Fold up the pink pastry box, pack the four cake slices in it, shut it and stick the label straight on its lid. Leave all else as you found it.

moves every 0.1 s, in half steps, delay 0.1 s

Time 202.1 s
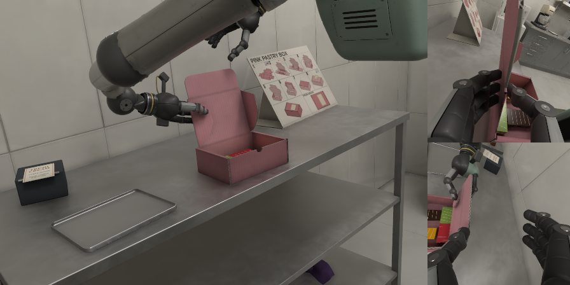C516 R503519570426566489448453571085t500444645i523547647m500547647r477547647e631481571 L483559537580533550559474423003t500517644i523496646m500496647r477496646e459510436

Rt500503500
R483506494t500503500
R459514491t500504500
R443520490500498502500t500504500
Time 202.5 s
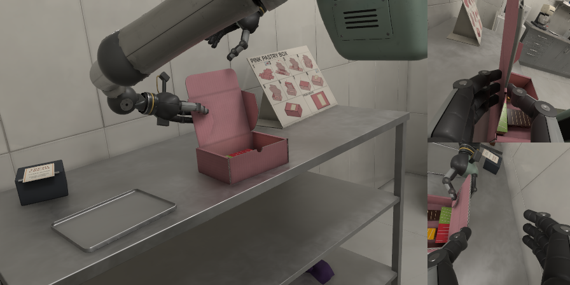C516 R500520570426566489448453571082t500447645i523547647m500547647r477547647e627482572 L483559537580533550559474423003t500517644i523496646m500496647r477496646e459510436

R441520489t500504500
R459520489
R483522488
R508516479
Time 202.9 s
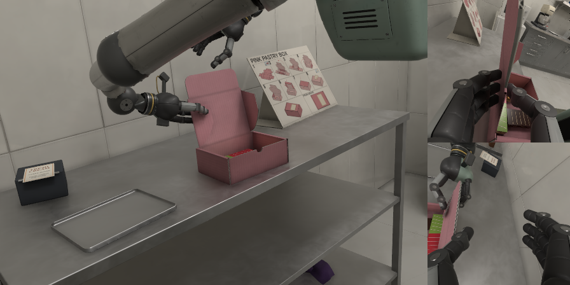C516 R489525568425565488447453571079t500451645i523547647m500547647r477547647e618485571 L483560537580533550559474423003t500517644i523496646m500496647r477496646e459510436

R524504466e520504500
R530500463e524502501
R531508461e522504500
R527520461500500498500
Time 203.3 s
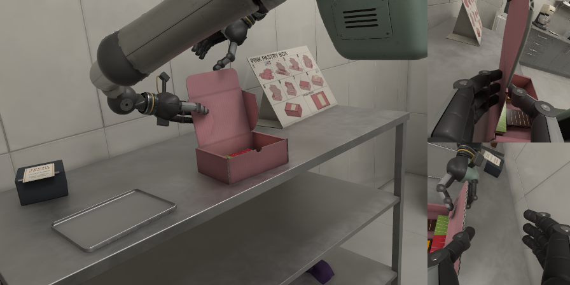C516 R494526562425565488448452571075t500454645i523547647m500547647r477547647e624485571 L483559537580533550559474423003t500518644i523497646m500497647r477495646e459510436

R526528465t500495500 Lt500487495i500502499m500508496r500512494
R522536468501504490500t500493499
R519548472502508480500t500492499
R513550477497506475500t500492499
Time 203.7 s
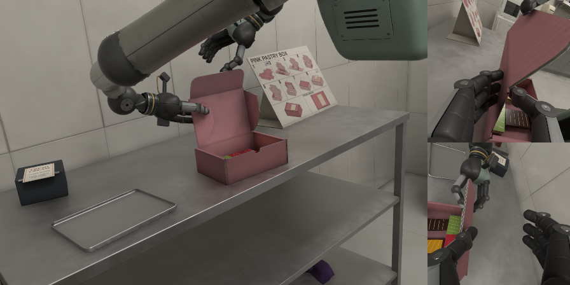C516 R499531555428569490447455572074t500455645i523547647m500547647r477547647e624486571 L483559537580533550559474423004t500518644i523499645m500497647r477494647e459510436

R508546485487504476500t500493499 Li500504498
R507534489486502482500
R507520493t500491500
Rt500490500
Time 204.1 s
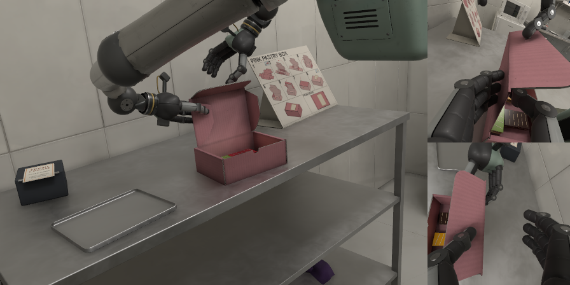C516 R500539552438578486444469577075t500455644i523547647m500547647r477547647e619486571 L483560537580533550558475423004t500518644i523500645m500497647r477494647e459510436

R504506496
Rt500490500
Rt500490500
Rt500490500
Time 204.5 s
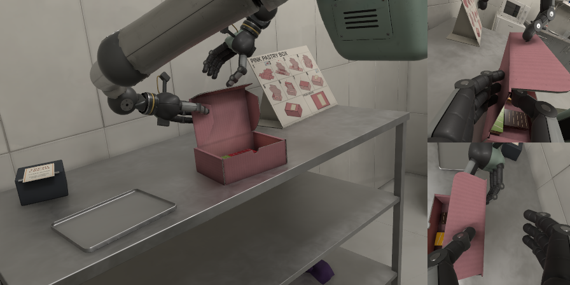C516 R500539552438578486444469577076t500453645i523547647m500547647r477547647e619486571 L483559537580533550559475423004t500518644i523500644m500497647r477494647e459510436

Rt500490500
Rt500490500
R507506495 L500496498500500500500
R513510489498506498500 L505496491509500505500
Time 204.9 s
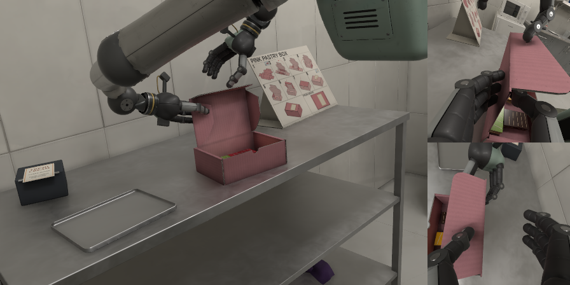C516 R500539552438578486444469577078t500451645i523547647m500547647r477547647e619486571 L483559537580532550558475423004t500519644i523500644m500497646r477494647e459510436

R520514482494512495500 L512496481519498510500i500501500m500507497
R528516469492510495500 L517496470526498515500
R531518459493504493500t500494499 L520498464534500520500
R533524453491500493500 L524502462540500525500
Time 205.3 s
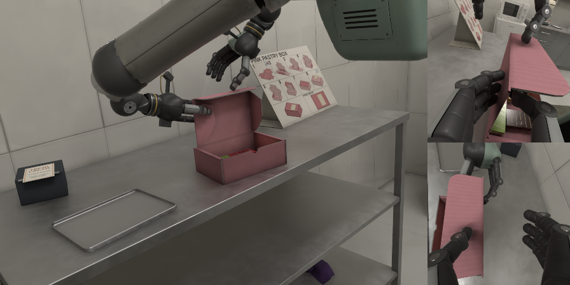C516 R504541548439578487449474582082t500448645i523547647m500547647r477547647e621488571 L485559533577531556560494420004t500518644i523500645m500497647r477494647e458516421

R534530449491498493500t500497499e510508499 L527504461543498525500
R534536449491498493500t500498500e510510499 L527508461543498525500
R534540451489500493500t500499500e507524495 L524512462543500525500i500503498r500513493
R531544455489500493500t500501500e507526495 L524518466541500525500
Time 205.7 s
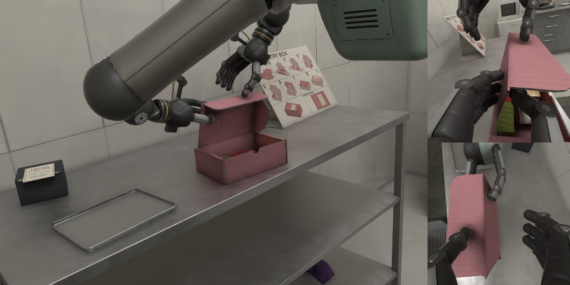C516 R511547537444580480447483583083t500446645i523547647m500547647r477547647e624491570 L490561525571526566558532425004t500518644i523499645m500497647r477495646e460520403

R526544463491500493500t500502500 L521520470538500522500
R521542470493500493500t500504500 L517520476532500518500
R515534477494500495500t500504500 L514518481526500515500t500489496m500505497r500509496
R510520487t500505501 L507508491513502511500t500496499i500501500m500502499r500504499
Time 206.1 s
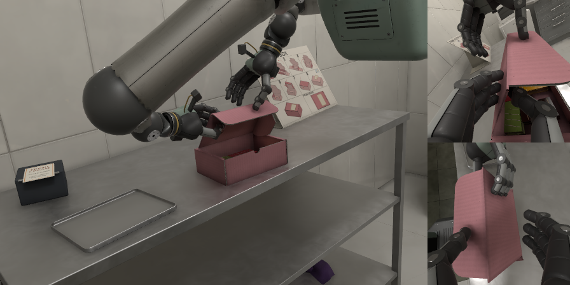C516 R516556530448582475447492584082t500447644i523547647m500547647r477547647e625496569 L494564519567518572550560438004t500518644i523499645m500497647r477495646e463522395

Rt500505501 L502500500497504506500t500501500i500499500m500499500r500499500
R502502500t500505501 L497494506492504503500
Rt500505500 L497490508492504503500t500501500m500499500r500499500
Rt500505500 L497488506492506503500i500499500m500499500r500499500
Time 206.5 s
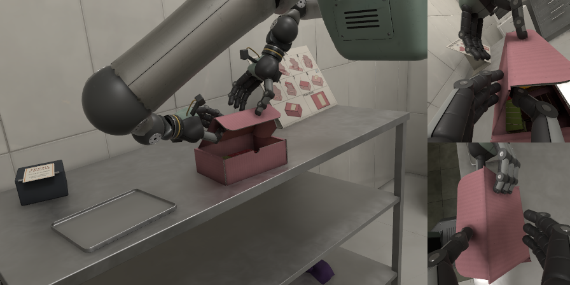C516 R517558528448582474447493584079t500450645i523547647m500547647r477547647e625496569 L494565519568522570546563437007t500521645i523498645m500496647r477494646e461521397

L496490504492506503500
L489494495t500503499i500495500m500496500r500496500
L476498483498502502500t500501500m500497500r500497500
L461500471t500504499i500492501m500494500r500494500
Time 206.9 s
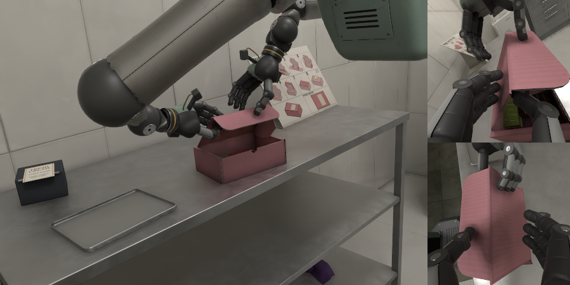C516 R517558528448582474447493584076t500453645i523547647m500547647r477547647e625496569 L491564519569526567542560432011t500523645i523496645m500494647r477492646e460518398

Rt500500501 L453500467i500493501m500494500r500494500e489476491
Rt500499500 L445500468t500506500i500488501m500490500r500490500
L441498473499502506500t500507500i500487501m500487500r500489500
L432494500499510530500t500509500i500486500m500485500r500488500
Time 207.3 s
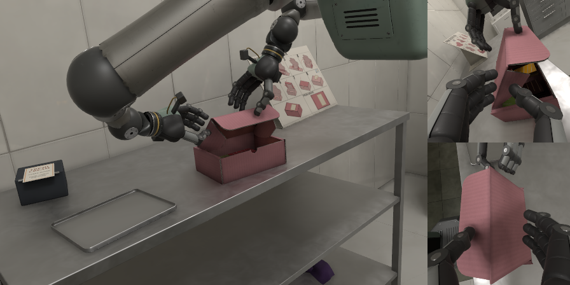C516 R517558528448582474447493584077t500452645i523547647m500547647r477547647e625496569 L480564512570527567541561432023t500527644i523486646m500486647r477484646e457513396

L424490532500518554500t500511500i500486500m500486500r500487500
L439494562498530558500t500512500i500487500m500487500r500487500
L461502578492542549500t500513500i500487500m500487500r500487500
L482504574490540533500i500490500
